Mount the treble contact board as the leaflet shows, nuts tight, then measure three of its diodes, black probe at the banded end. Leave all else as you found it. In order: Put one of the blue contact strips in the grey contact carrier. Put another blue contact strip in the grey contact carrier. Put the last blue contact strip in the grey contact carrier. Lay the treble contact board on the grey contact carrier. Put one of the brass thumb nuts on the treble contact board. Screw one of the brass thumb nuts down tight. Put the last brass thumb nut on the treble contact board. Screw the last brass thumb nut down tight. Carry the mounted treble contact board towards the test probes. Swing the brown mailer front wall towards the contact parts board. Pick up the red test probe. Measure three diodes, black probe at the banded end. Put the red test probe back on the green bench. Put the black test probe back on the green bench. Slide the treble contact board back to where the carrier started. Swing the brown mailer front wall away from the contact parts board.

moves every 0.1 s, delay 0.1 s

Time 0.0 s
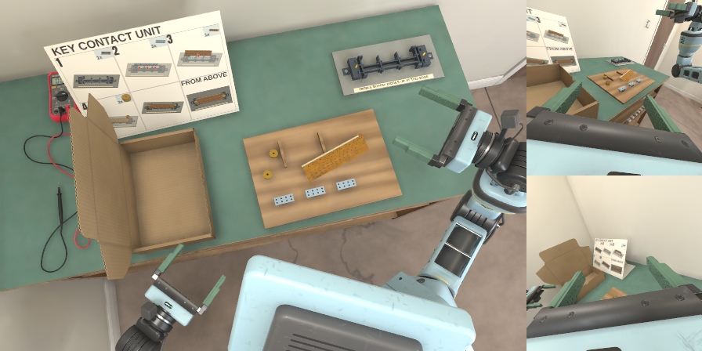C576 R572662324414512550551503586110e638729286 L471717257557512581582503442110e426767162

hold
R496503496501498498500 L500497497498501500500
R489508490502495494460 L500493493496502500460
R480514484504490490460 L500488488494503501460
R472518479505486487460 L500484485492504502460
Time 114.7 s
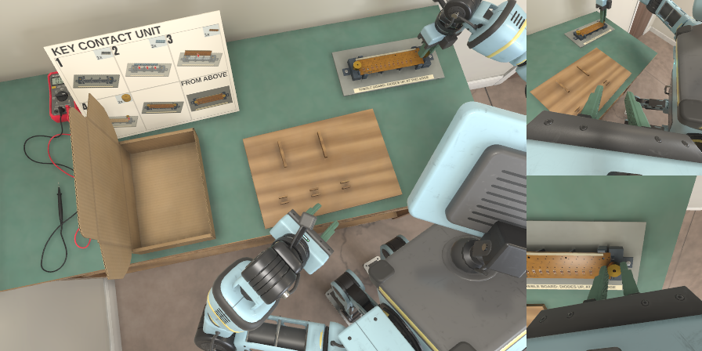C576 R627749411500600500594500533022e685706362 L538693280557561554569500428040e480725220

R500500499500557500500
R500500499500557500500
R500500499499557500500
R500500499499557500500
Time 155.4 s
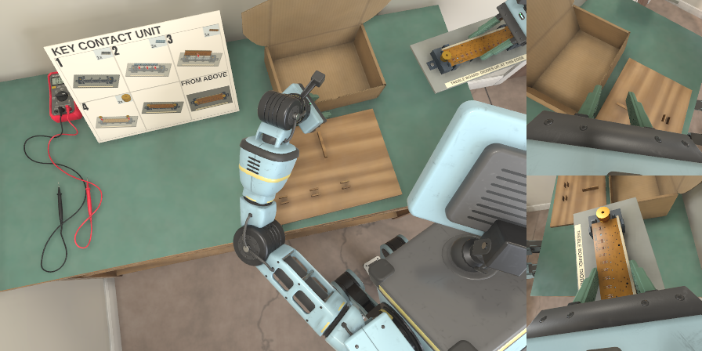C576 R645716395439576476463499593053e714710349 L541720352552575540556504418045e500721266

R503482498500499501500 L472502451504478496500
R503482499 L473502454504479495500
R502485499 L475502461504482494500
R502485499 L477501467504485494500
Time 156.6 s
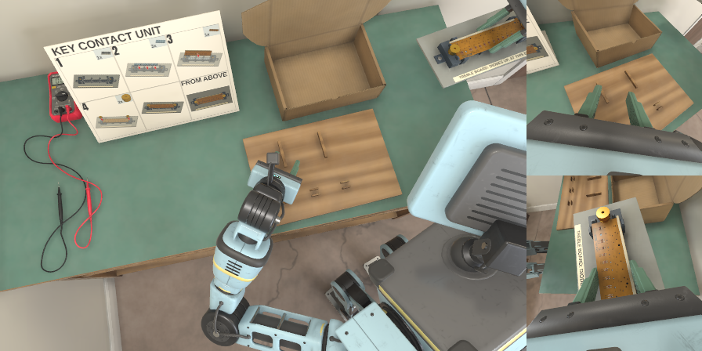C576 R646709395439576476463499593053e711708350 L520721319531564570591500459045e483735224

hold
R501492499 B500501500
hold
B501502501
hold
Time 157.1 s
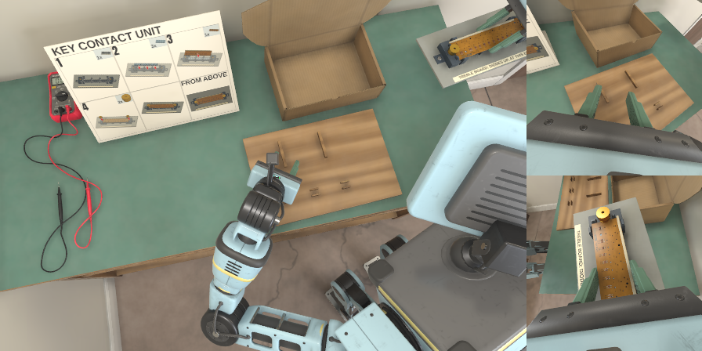C576 R645708394439576476462499593053e711708350 L520721319531564570591500459045e483735223

B501502501
B501503501
B501503502
B501503502
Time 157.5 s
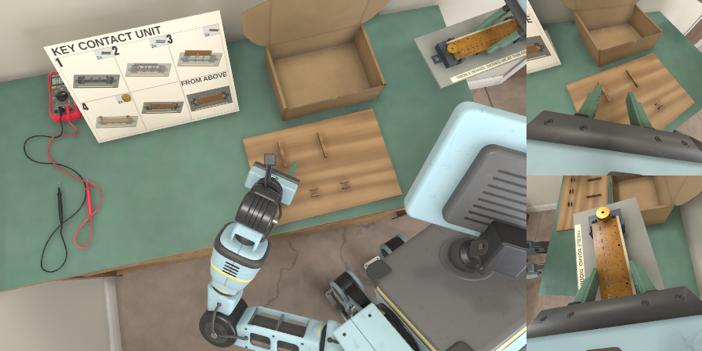C576 R644709394439576476462499593053e709708350 L518721318531564570591500459045e482735223

B501504502
B501504502
B501504502
B501505502
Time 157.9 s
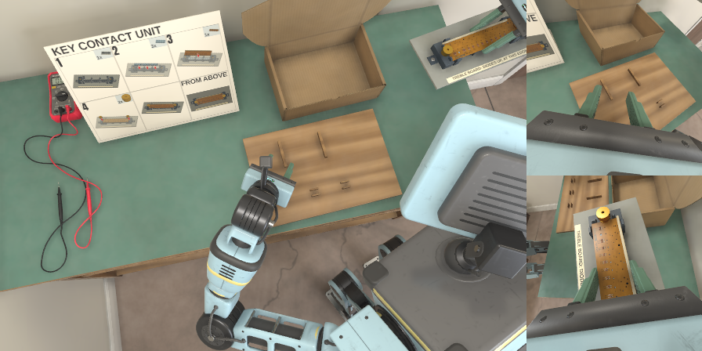C576 R641708394440576475462499592053e707708351 L516721317531564570592500460045e480735222

B501505502
B502505502
B502505502
B501505502
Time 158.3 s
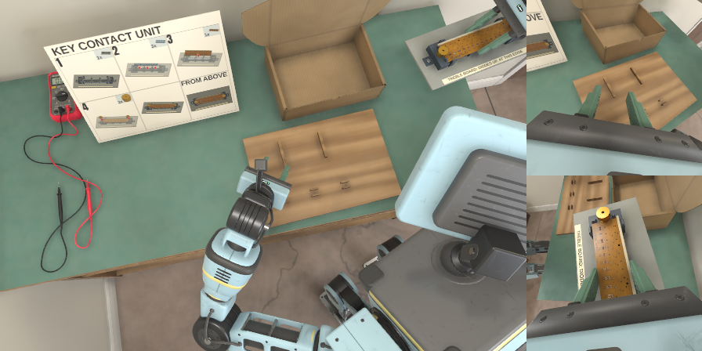C576 R637709393440576475461499592053e703708350 L513721316530564570592500461045e478735220

B501505502
B502505503
B502505503
B501505502
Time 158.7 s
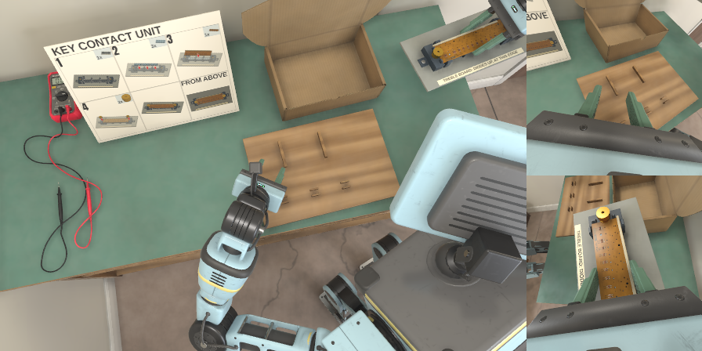C576 R634709393440576474460499592053e700708350 L510721314530564571592500461045e476735218

B501505502
B502505502
B502504502
B501504502
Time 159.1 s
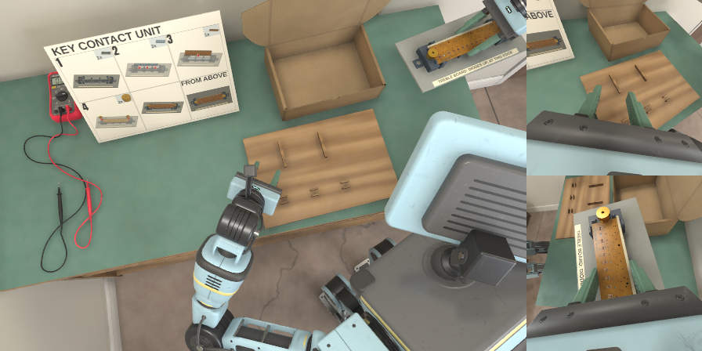C576 R631708392440576474460499591053e697708350 L507721313529564571592500462045e474735216

B501504502
B501504502
B501504502
B501504502
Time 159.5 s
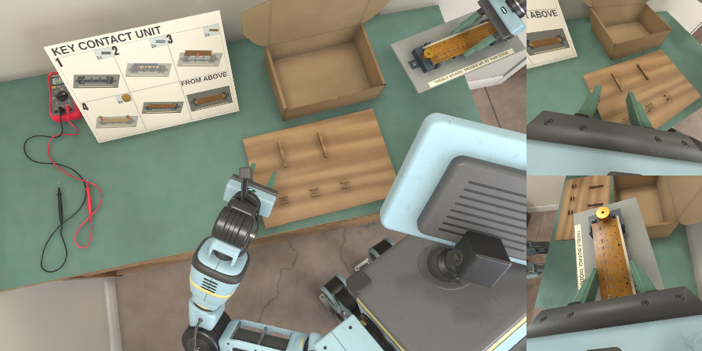C576 R628709392440576474459499591053e695708350 L505721311529564571593500462045e472735215

B501504502
B501503501
B501502501
B501502501
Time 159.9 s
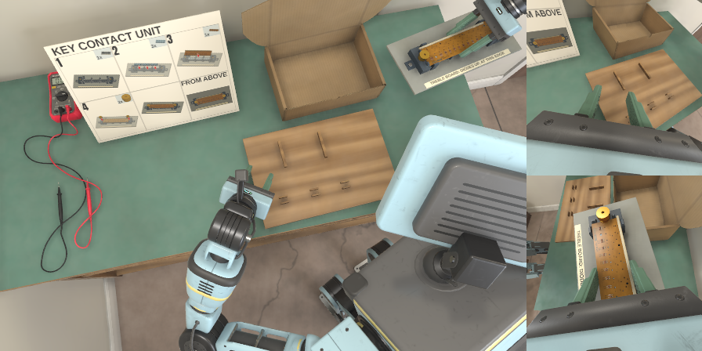C576 R626708391440576474459499591053e693708350 L504721310529564571593500463045e471735214

hold
B500502501
hold
hold
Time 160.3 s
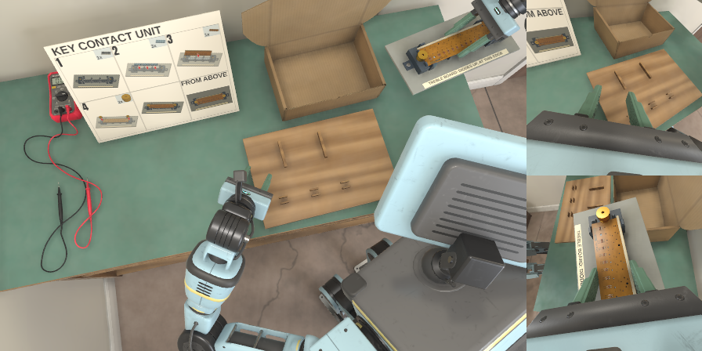C576 R625709391441576473458499591053e692708350 L503721310528564571593500463045e470735213

hold
hold
B501501500
hold
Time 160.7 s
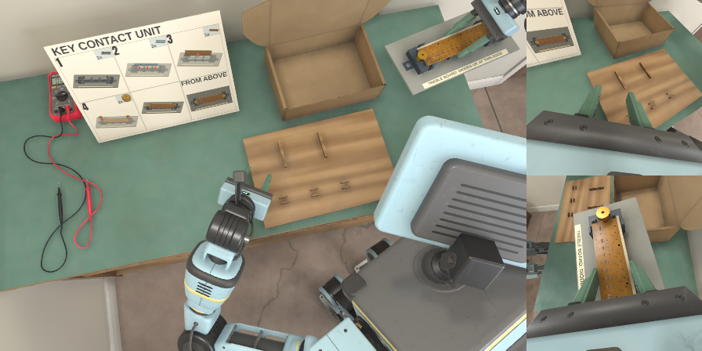C576 R625709391440576473458499591053e692708350 L503721310528564571593500463045e470735213

B501502501
hold
B500502501
B500503501
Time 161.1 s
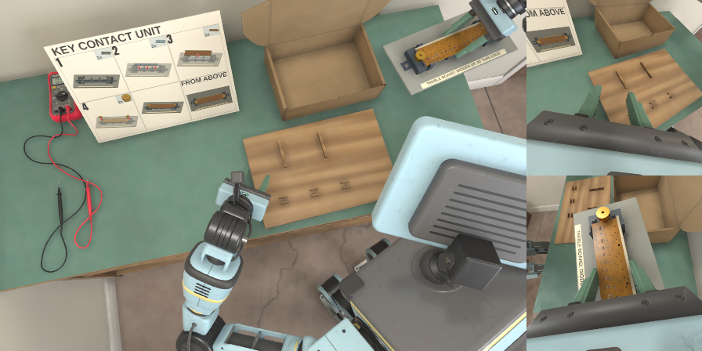C576 R623709391441576473458499591053e691708350 L501721309528564571593500463045e469735213

B501503502
B501503502
B501504502
B501504501
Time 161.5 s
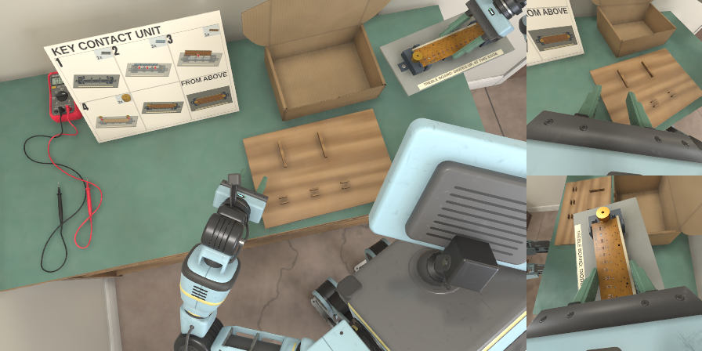C576 R621709390441576473458499591053e689708350 L499721308528564571593500464045e468735211

B502504501
B502504502
B501505503
B501505503
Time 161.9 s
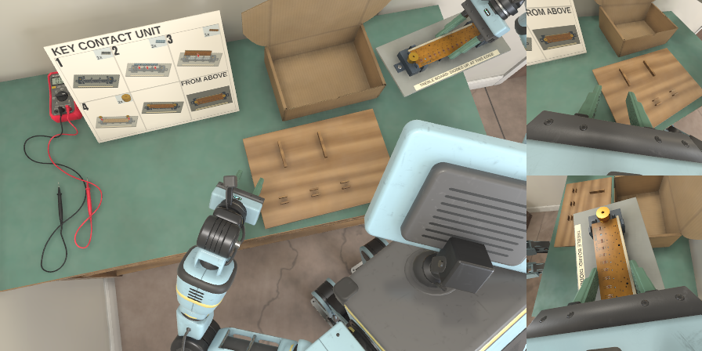C576 R618709390441576473457499590053e687708349 L497721307527564572593500464045e466735210

B501505502
B502505502
B502505502
B502505502
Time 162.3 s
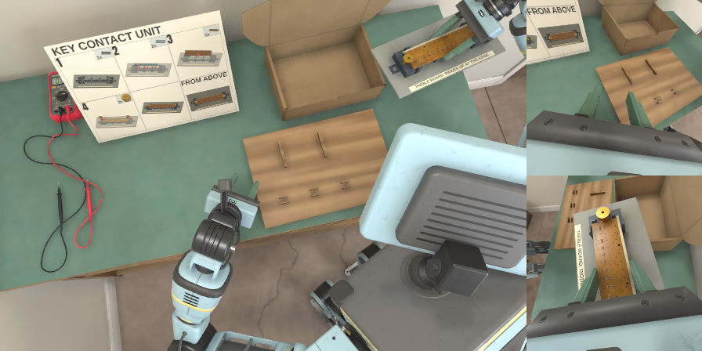C576 R615709389441576472457499590053e684708349 L495721305527564572594500465045e464735208

B501505502
B501505503
B501505503
B502505502
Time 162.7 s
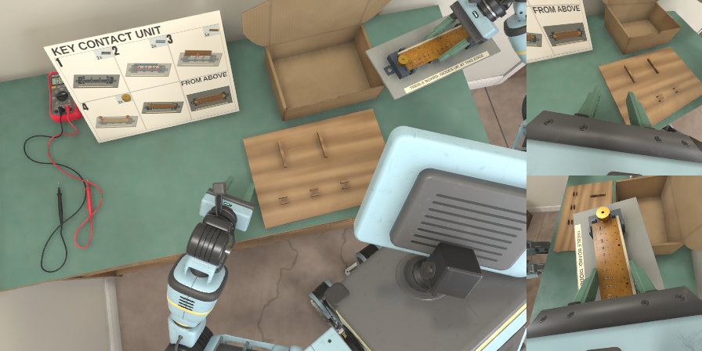C576 R612708388441576472456499590053e681708349 L492721304526564572594500466045e462735206

B502505502
B501504502
B501504502
B501504502
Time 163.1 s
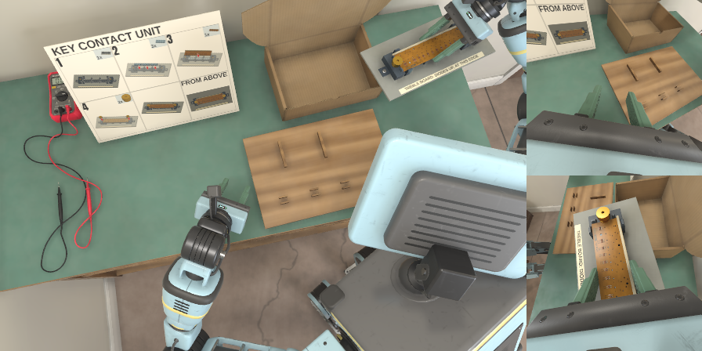C576 R609709387441576471455499589053e678708349 L489721302526564572594500466045e460735204

B501504502
B501504502
B501503501
B501503501
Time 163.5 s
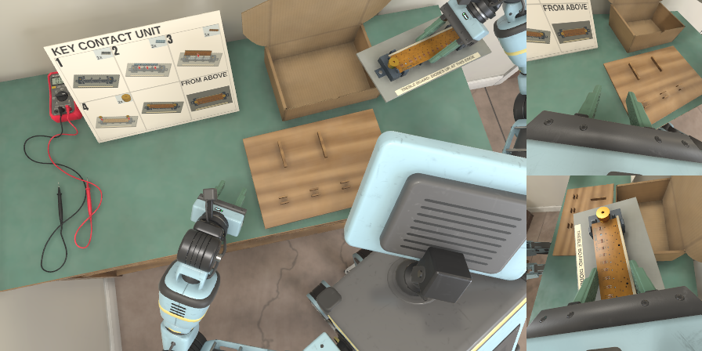C576 R606709387442576471455499589053e675708348 L487721301525564572594500467045e459735203

B501503501
B501502501
B501502501
hold
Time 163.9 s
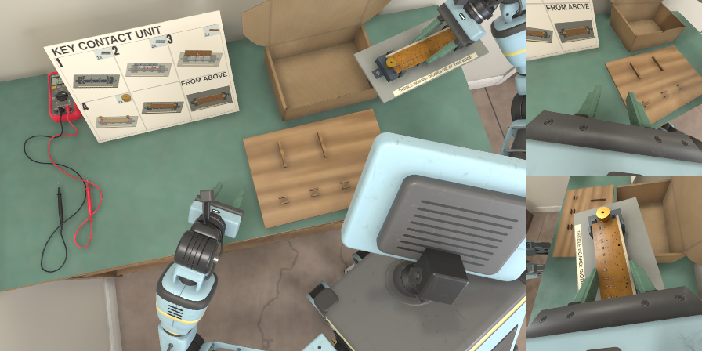C576 R604708386442576471455499589053e674708348 L486721300525564572594500467045e457735202

hold
B500501501
hold
hold
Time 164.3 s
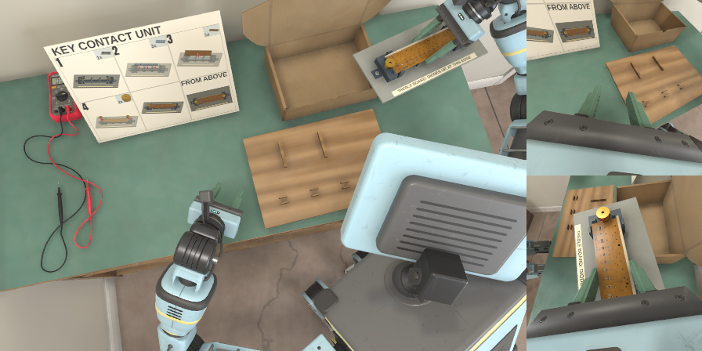C576 R604709386442576471454499589053e673708348 L485721300525564572594500467045e457735202

hold
B500501500
B501502500
B501502501
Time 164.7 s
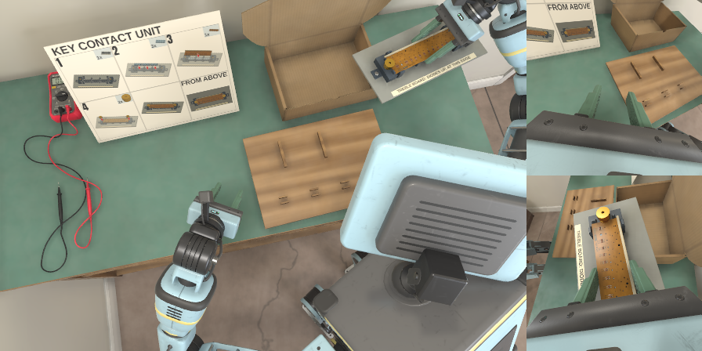C576 R603709386442576471454499589053e673708348 L485721300525564572595500467045e457735201

B501502501
B501502501
B501503501
B501503502
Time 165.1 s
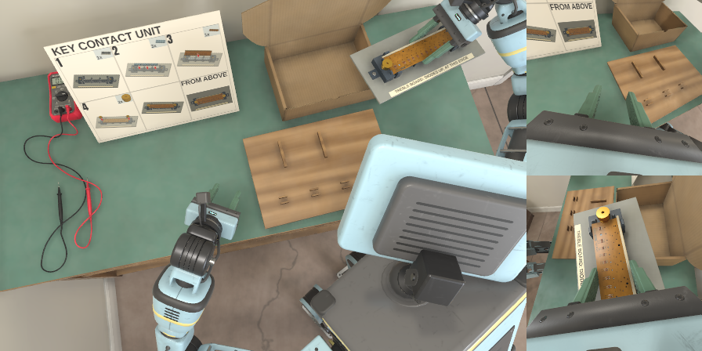C576 R602709386442576470454499589053e671708348 L484721299525564572595500468045e456735200

B501504502
B501504502
B501504502
B501504502
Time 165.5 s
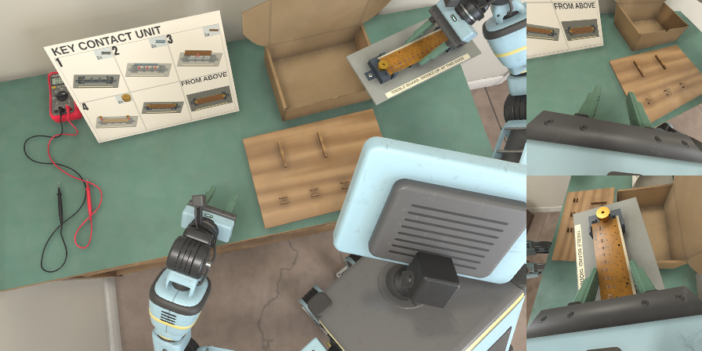C576 R599708385442576470453499589053e668708348 L481721297524564573595500468045e454735199

B501505502
B501505502
B502505502
B502505502
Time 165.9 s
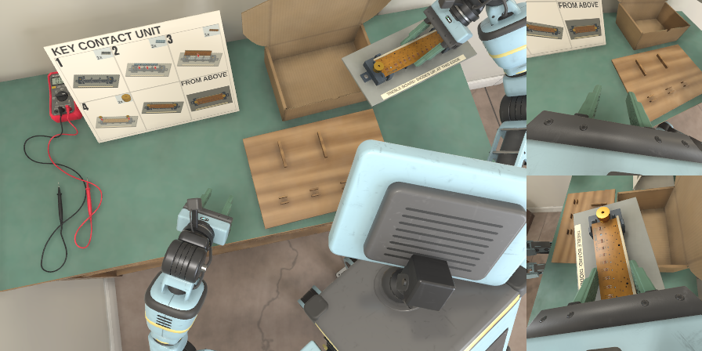C576 R596708384442576470453499588053e665708347 L479721296524564573595500469045e452735197

B502505503
B501505503
B501505502
B501505502
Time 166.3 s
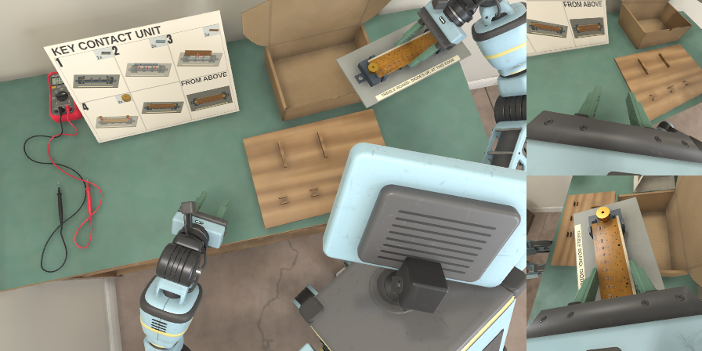C576 R593709383442576469452499588053e663708347 L476721294523564573595500470045e451735195

B502505502
B502505503
B501505502
B501504502
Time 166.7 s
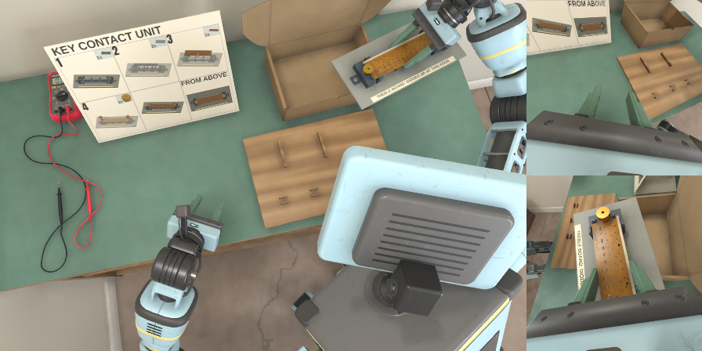C576 R589709383443576469452499588053e660708347 L473721293523564573595500470045e449735194

B501504502
B502504502
B502504502
B501504502
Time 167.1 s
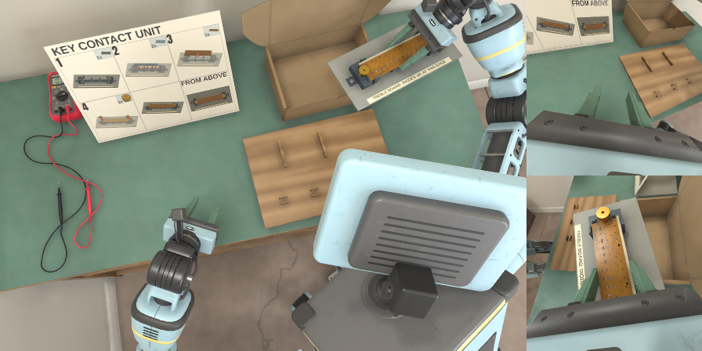C576 R587709382443576469451499587053e657708346 L471721291522564573596500471045e447735192

B501504502
hold
B500502501
B500503501
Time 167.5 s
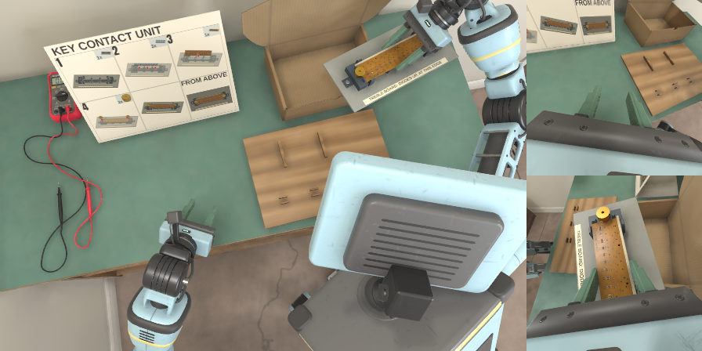C576 R584708381443576468451499587053e655708346 L470721290522564573596500471045e446735191

hold
B501501501
hold
B501501500
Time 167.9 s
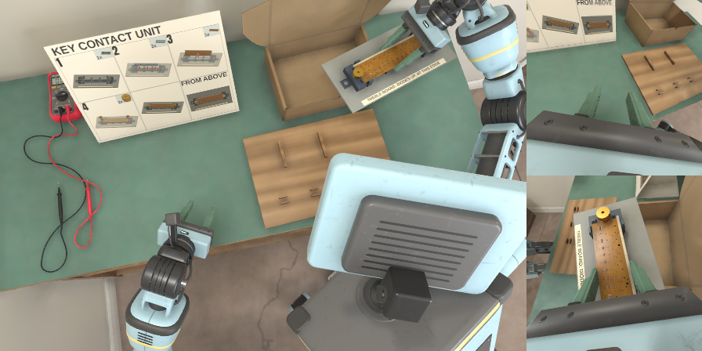C576 R583708381443576468450499587053e654708346 L469721289522564573596500471045e445735190

hold
hold
hold
B500501501
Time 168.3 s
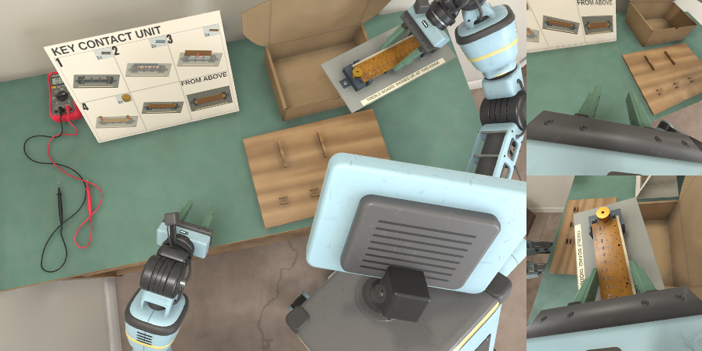C576 R583708381443576468451499587053e654708346 L468721289522564573596500471045e445735190

hold
B500502501
B501503501
B501503501
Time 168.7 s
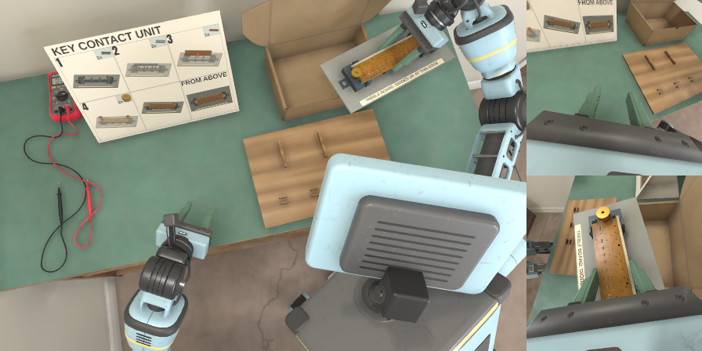C576 R582709380443576468450499587053e653708345 L468721288522564573596500472045e444735189

B501503501
B501503502
B501503502
B501504502
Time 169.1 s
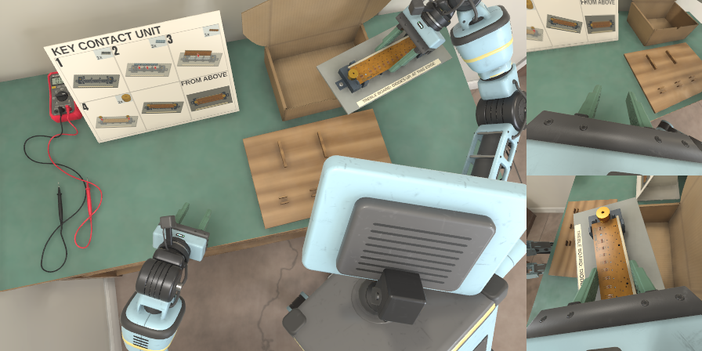C576 R580709380443576468450499587053e651708345 L466721287521564574596500472045e443735188

B501504502
B501504502
B501505502
B502505502
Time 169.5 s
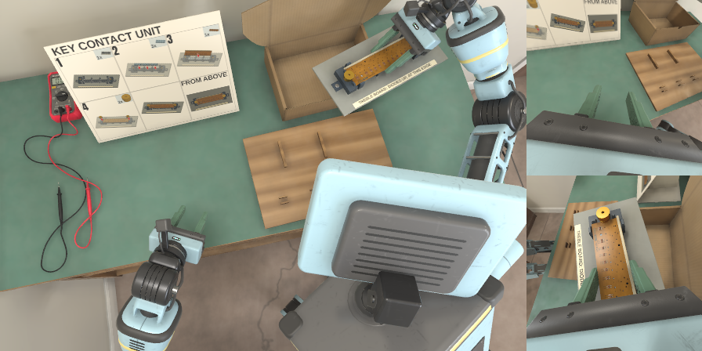C576 R577709379444576467449499586053e649708345 L464721286521564574596500473045e442735186

B502505502
B502505502
B501505502
B501505502
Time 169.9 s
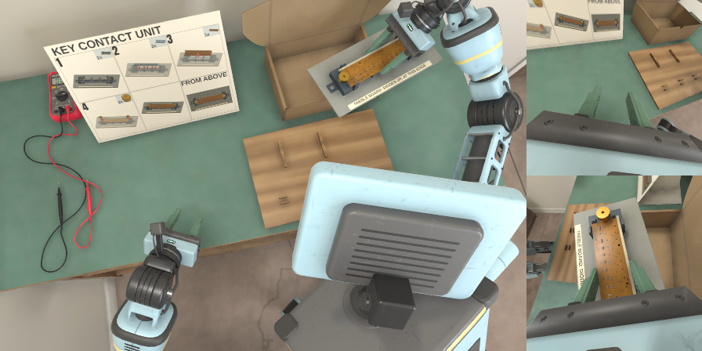C576 R574709378444576467449499586053e646708344 L461721284520564574596500473045e440735185

B501505503
B502505503
B502505502
B502505502
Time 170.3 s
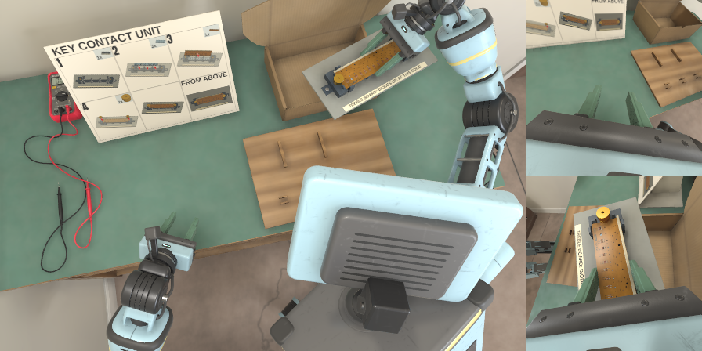C576 R571708377444576467448499585053e643708344 L459721282520564574597500474045e438735182

B501505502
B501505502
B501504502
B501504502
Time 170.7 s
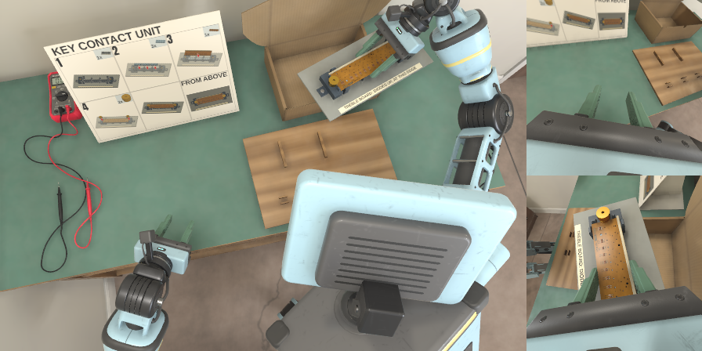C576 R567708376444576466448499585053e639708343 L456721280519564574597500475045e435735180

B501504502
B501504502
B501503502
B501503501
